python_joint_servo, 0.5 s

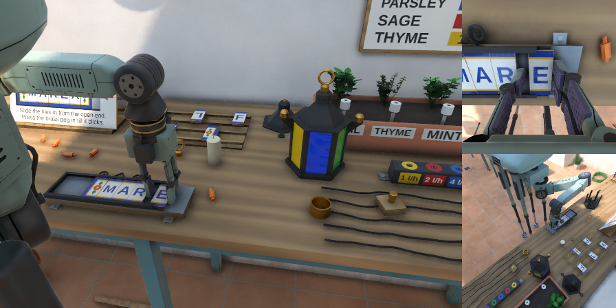R joints -51 102 77 142 72 89 -89, 493 -112 36, 0 0 -100, -6 -100 0, 40. Torso joints 619. Base. Camera -25 -342 482, 82 12 -55, 13 -99 -3
arm.servo_j([-0.883, 1.774, 1.337, 2.478, 1.265, 1.551, -1.558])
arm.gripper.move(0.040)
torso.move(0.619)
base.move(0.000, 0.000, 0.000)

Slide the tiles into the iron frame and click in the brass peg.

arm.servo_j([-0.983, 1.756, 1.321, 2.501, 1.263, 1.570, -1.485])
